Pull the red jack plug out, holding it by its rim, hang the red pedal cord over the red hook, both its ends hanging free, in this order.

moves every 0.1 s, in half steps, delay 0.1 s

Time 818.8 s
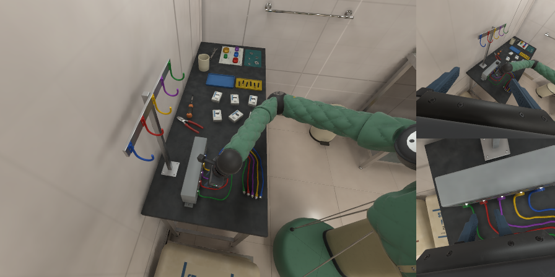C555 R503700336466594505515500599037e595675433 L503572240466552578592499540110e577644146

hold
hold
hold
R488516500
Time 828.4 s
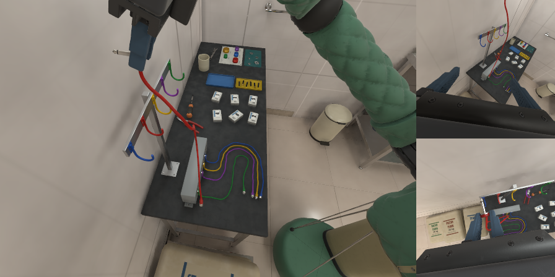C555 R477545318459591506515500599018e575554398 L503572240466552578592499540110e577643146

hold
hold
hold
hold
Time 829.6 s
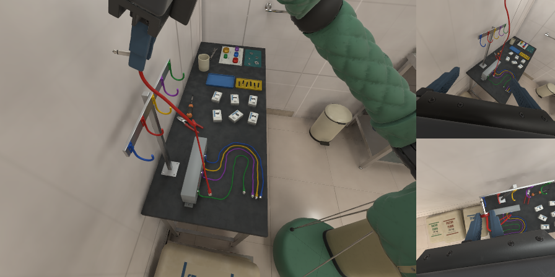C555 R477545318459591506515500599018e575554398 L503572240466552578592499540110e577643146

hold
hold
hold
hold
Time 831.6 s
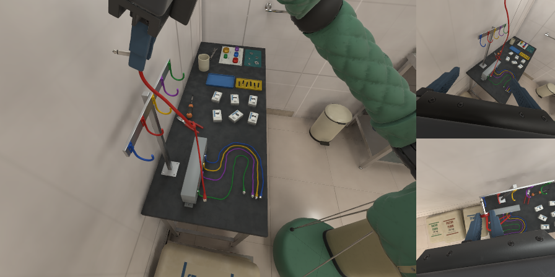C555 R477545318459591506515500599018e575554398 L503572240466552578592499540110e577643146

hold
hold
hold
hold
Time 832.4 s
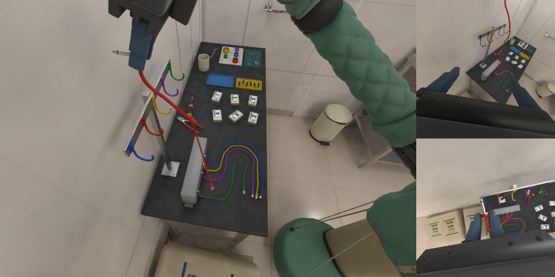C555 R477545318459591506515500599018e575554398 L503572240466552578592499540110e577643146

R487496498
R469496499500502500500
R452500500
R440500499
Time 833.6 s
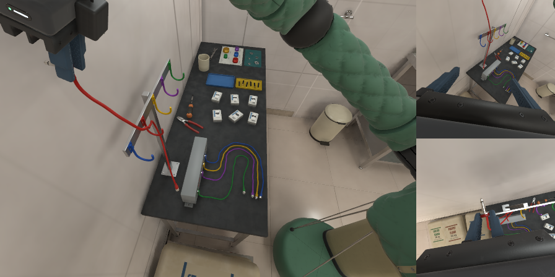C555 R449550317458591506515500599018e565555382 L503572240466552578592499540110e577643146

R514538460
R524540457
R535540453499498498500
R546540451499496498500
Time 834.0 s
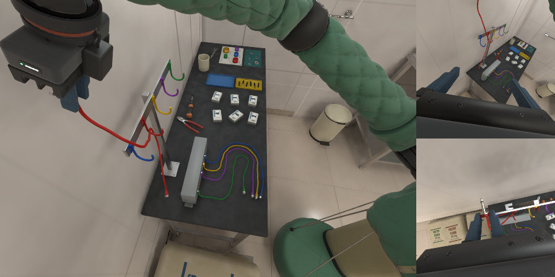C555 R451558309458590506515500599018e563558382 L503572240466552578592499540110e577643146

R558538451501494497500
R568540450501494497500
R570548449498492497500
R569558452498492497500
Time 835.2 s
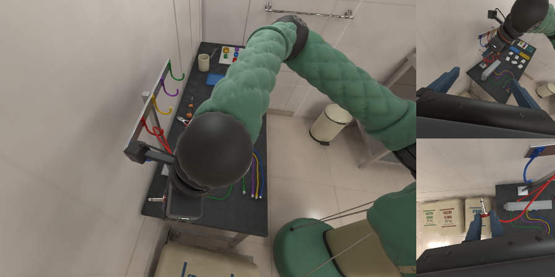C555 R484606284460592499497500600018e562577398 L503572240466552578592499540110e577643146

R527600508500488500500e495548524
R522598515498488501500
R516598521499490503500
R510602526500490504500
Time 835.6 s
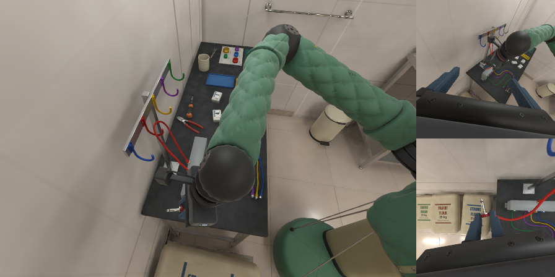C555 R489628286460592495489500599018e563587406 L503572240466552578592499540110e577643146

R503598533498490505500e504556532
R495594540498490505500e509556536
R487590546498490505500e511556535
R481584552498492505500e512556534
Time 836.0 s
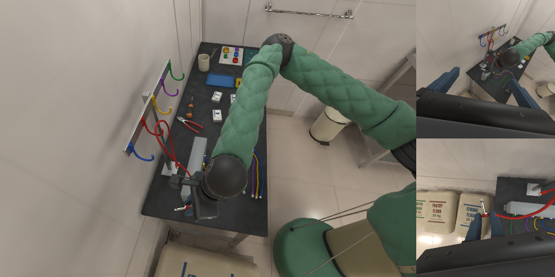C555 R488647293457590492482500598018e565595413 L503572240466552578592499540110e577643146

R472578557497492506500e516550532
R467574560497492506500
R468558553498492505500
R473546545500494504500
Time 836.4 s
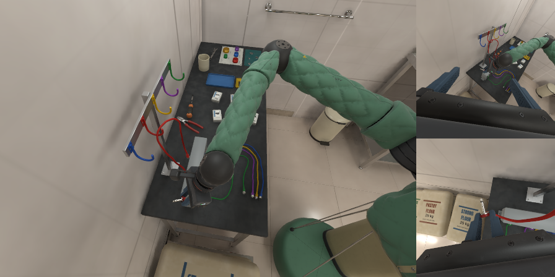C555 R482667307454588488475501597018e571607423 L503572240466552578591500540110e577643146

R480534534500496504500
R487522521
R494510510
R499502503498500501500
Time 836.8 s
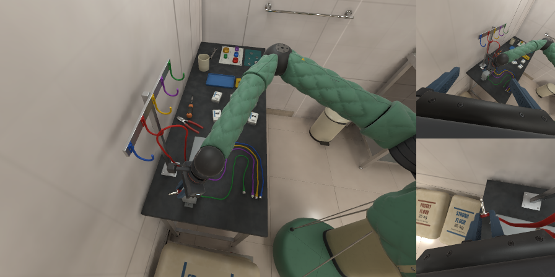C555 R477674314452587487473500596018e573610426 L503572240466552578591500540110e578643146

hold
hold
R503496498
hold
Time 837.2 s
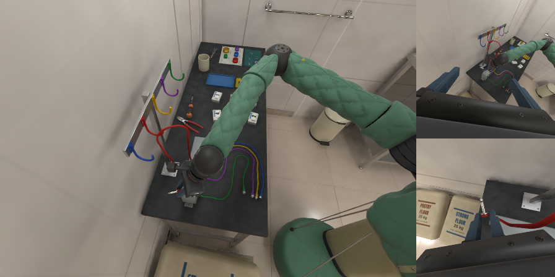C555 R477674314452586486473500596018e574611427 L503572240466552578592499540110e577643146

hold
hold
hold
hold
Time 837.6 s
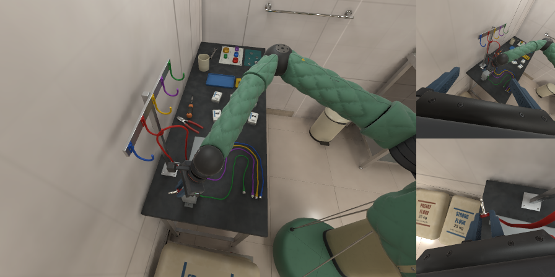C555 R477674314452587486473500596018e574611427 L503572240466552578592499540110e577643146

hold
hold
hold
hold
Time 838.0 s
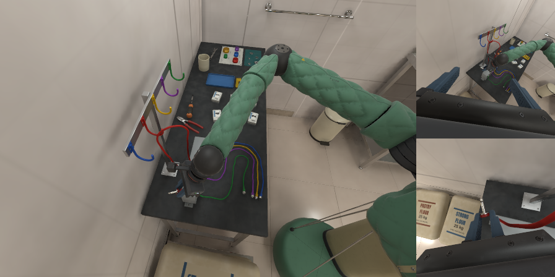C555 R477674314452587486473500596018e574611427 L503572240466552578592499540110e577643146

hold
hold
hold
hold
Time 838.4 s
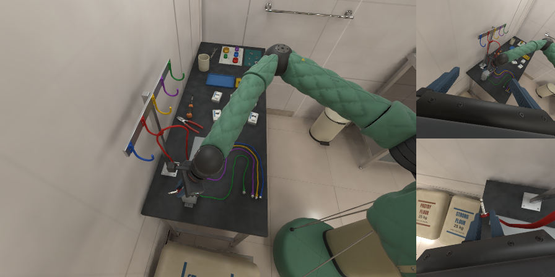C555 R477674314452587486473500596018e574611427 L503572240466552578592499540110e577643146

hold
hold
hold
hold
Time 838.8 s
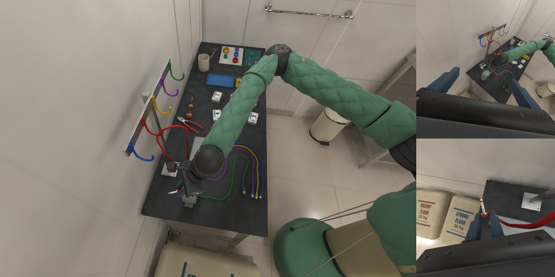C555 R477674314452587486473500596018e574611427 L503572240466552578592499540110e577643146

hold
hold
hold
hold
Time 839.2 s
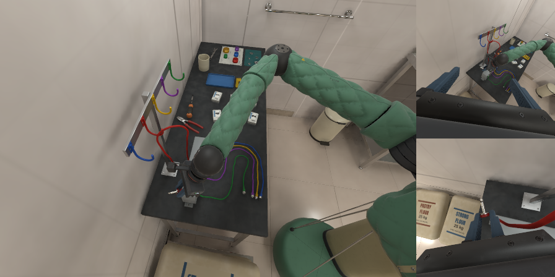C555 R477674314452587486473500596018e574611427 L503572240466552578592499540110e577643146

hold
hold
hold
hold
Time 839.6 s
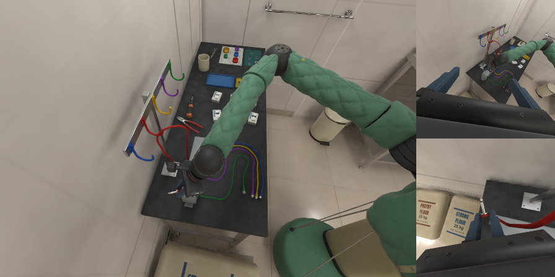C555 R477674314452586486473501596018e574611427 L503572240466552578592499540110e577643146

hold
hold
hold
hold
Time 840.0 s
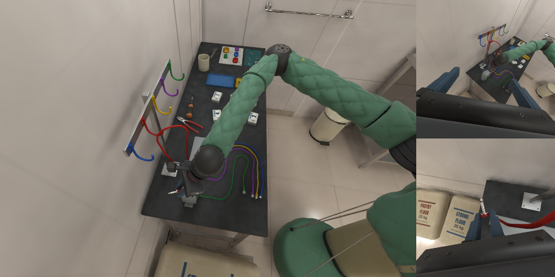C555 R477674314452587486473501596018e574611427 L503572240466552578592499540110e577643146

hold
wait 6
R503496498500500500532
hold
hold
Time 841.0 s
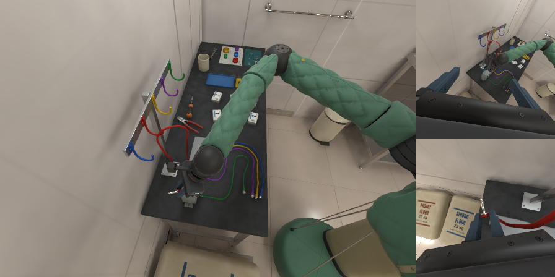C555 R477674314452587486473500596029e574611427 L503572240466552578592499540110e577643146

hold
R502496499500500500503
R513492490502502499500
R528486477501508497508
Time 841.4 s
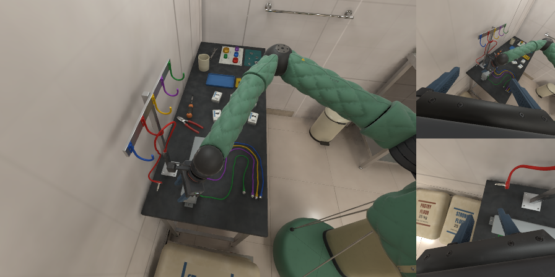C555 R478674313452587486473500596053e573610426 L503572240466552578591499540110e578643146

R551476460500514496500e477482472
R570468445501520493507
R581462436502522492500
R583464435503522489508
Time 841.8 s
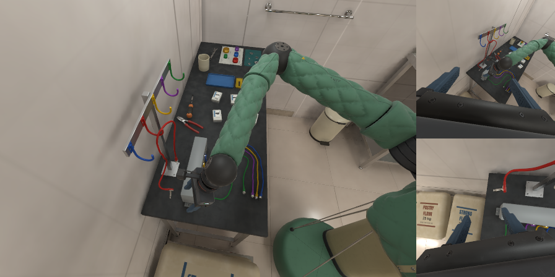C555 R488669305454588491484501599068e571607423 L503572240466552578591500540110e578643146

R584464434503522489500e461474446
R582464438501522490504e461470439
R572466445501520490500e466474448
R556474457501516493500e471484452
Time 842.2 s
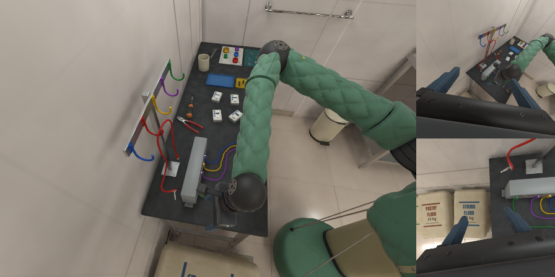C555 R507661290461592500502500600080e563599411 L503572240466552578592499540110e577643146

R535484473502510495500
R516492488501504497500
hold
hold
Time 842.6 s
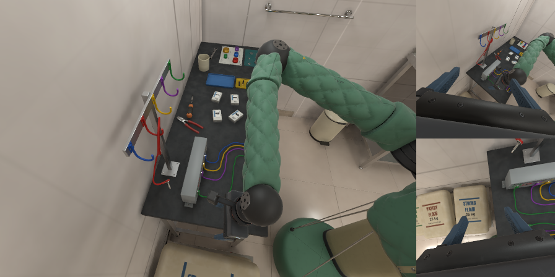C555 R511659287462593502507500600080e561597408 L503572240466552578592499540110e577643146

hold
hold
hold
R502498499
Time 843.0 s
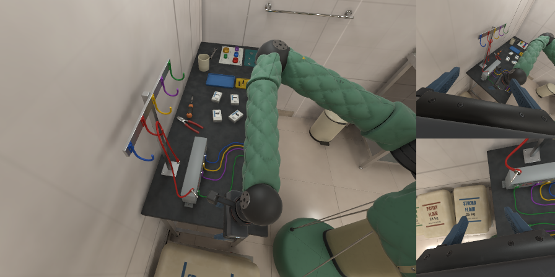C555 R511659287463593502506500600080e561597408 L503572240466552578591500540110e577643146

hold
hold
R502496499
hold
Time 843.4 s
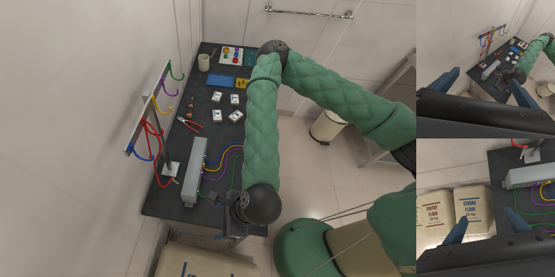C555 R511659287463593502506500600080e561597408 L503572240466552578591499540110e577643146

hold
hold
hold
hold
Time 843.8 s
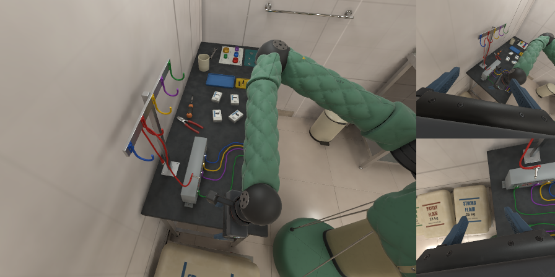C555 R511659287463593502506500600080e561597408 L503572240466552578592499540110e577643146

hold
hold
hold
hold
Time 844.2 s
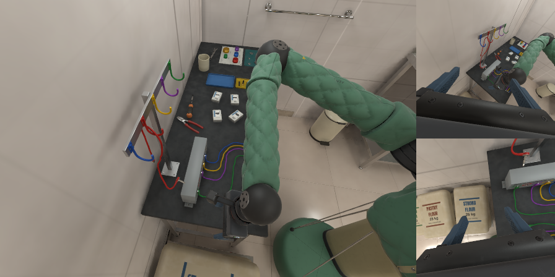C555 R511659287463593502506500600080e561597408 L503572240466552578592499540110e577643146

hold
hold
hold
hold
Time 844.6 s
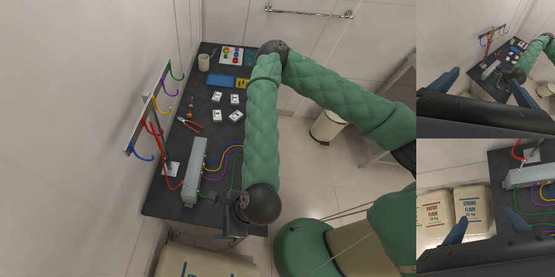C555 R511659287463593502506500600080e561597408 L503572240466552578592499540110e577643146

hold
hold
hold
hold
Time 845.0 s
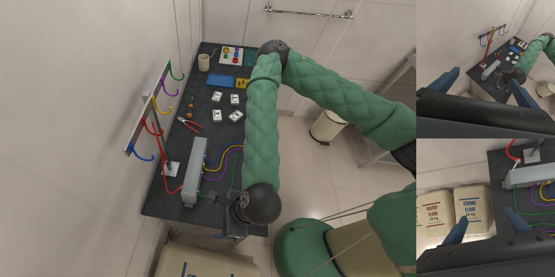C555 R511659287463593502506500600080e561597408 L503572240466552578592499540110e577643146

hold
hold
hold
hold
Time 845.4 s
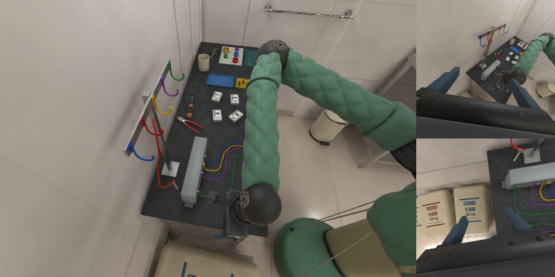C555 R511659287463593502506500600080e561597408 L503572240466552578592499540110e577643146

hold
hold
hold
hold
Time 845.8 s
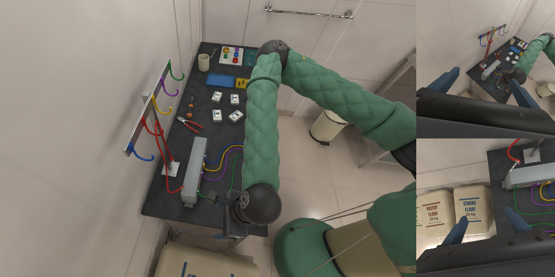C555 R511659287463593502506500600080e561597408 L503572240466552578592499540110e577643146

hold
hold
hold
hold
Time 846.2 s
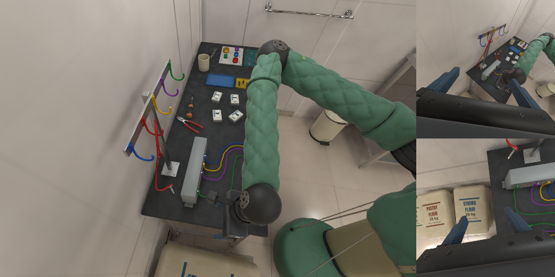C555 R511659287463593502506500600080e561597408 L503572240466552578592499540110e577643146

hold
hold
hold
hold
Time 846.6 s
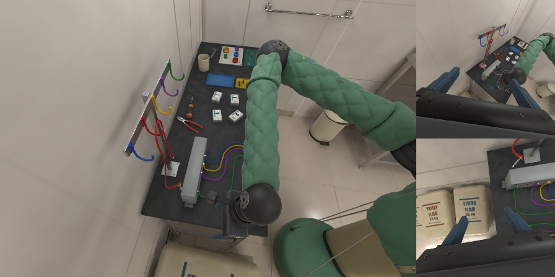C555 R511659287463593502506500600080e561597408 L503572240466552578592499540110e577643146

hold
hold
hold
hold
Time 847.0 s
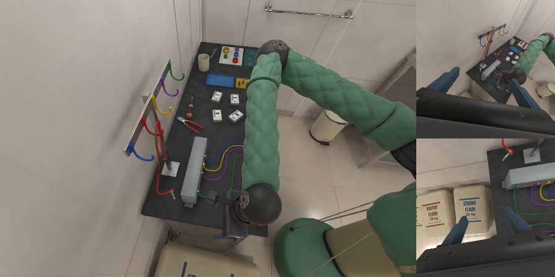C555 R511659287463593502506500600080e561597408 L503572240466552578592499540110e577643146

hold
hold
hold
hold
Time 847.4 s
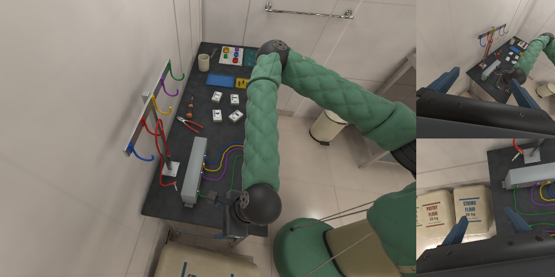C555 R511659287463593502506500600080e561597408 L503572240466552578592499540110e577643146

hold
hold
hold
hold
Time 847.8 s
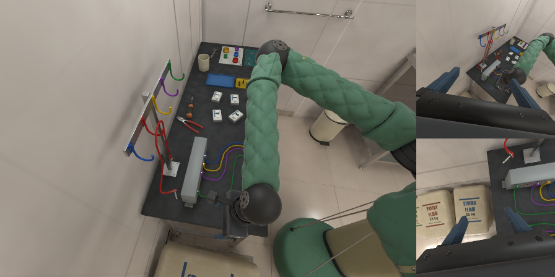C555 R511659287463593502506500600080e561597408 L503572240466552578592499540110e577643146

hold
hold
hold
hold
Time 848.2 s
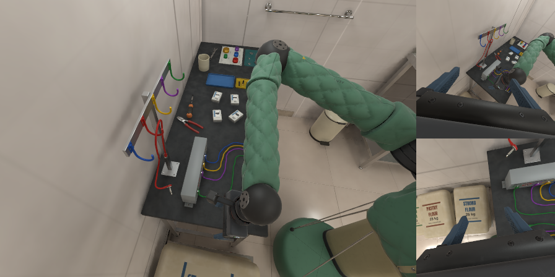C555 R511659287463593502506500600080e561597408 L503572240466552578592499540110e577643146

hold
hold
hold
hold
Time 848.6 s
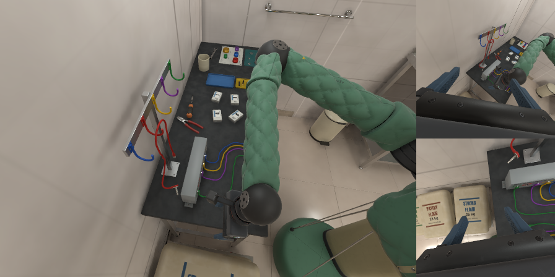C555 R511659287463593502506500600080e561597408 L503572240466552578592499540110e577643146

hold
hold
hold
hold
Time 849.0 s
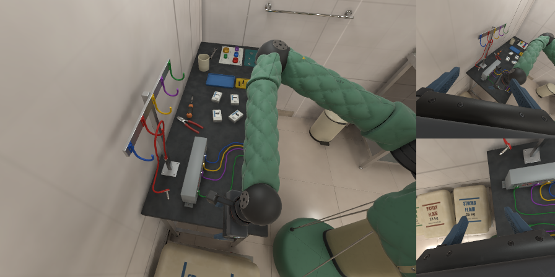C555 R511659287463593502506500600080e561597408 L503572240466552578592499540110e577643146

hold
hold
hold
hold
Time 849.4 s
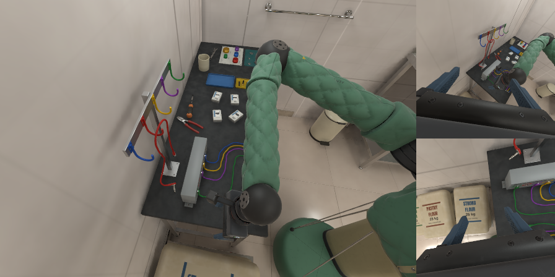C555 R511659287463593502506500600080e561597408 L503572240466552578592499540110e577643146

hold
hold
hold
hold
